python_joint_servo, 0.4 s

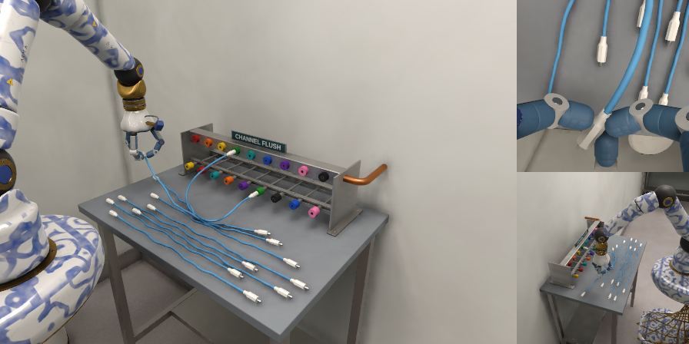R joints -35 32 -10 99 7 49 -133, 489 220 127, 2 0 -100, -91 42 -1, 8, tips 0 -16 132, 8 6 130, -8 7 131. Torso joints 552. Base. Camera -45 -648 511, 71 58 -41, 63 -78 0
arm.servo_j([-0.609, 0.557, -0.175, 1.723, 0.117, 0.855, -2.329])
arm.gripper.move(0.008)
arm.move_thumb(0.000, -0.016, 0.132)
arm.move_index(0.008, 0.006, 0.130)
arm.move_middle(-0.008, 0.007, 0.131)
torso.move(0.552)
base.move(0.000, 0.000, 0.000)

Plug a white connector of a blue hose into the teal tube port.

arm.servo_j([-0.586, 0.514, -0.251, 1.682, 0.142, 0.946, -2.133])
arm.gripper.move(0.000)
arm.move_thumb(0.000, -0.010, 0.129)
arm.move_index(0.005, 0.003, 0.127)
arm.move_middle(-0.005, 0.002, 0.128)
